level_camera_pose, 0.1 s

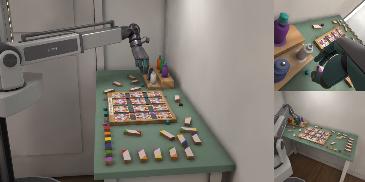R 37 471 1639, 0 100 0, 41 0 -91, 23, tips 15 28 122, 24 66 123, 6 67 123, -9 31 78, -18 32 70. Base. Camera 557, 0 34 94, 100 0 0
R509618660500600500541500409023t500500500i500500500m500500500r500500500l500500500 B500500500

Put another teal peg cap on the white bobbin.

R508625657500600500535500406023i500499500l500500501
